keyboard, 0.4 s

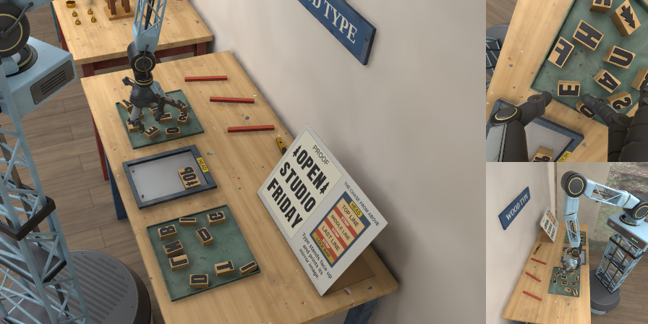R -268 1207 1396, 2 100 3, 62 -3 78, 55, tips 0 -40 176, 30 125 156, 0 38 178, -30 125 157. Base. Camera 2139, 4 71 71, 100 -5 0

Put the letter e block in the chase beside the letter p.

> d2 f16 w4
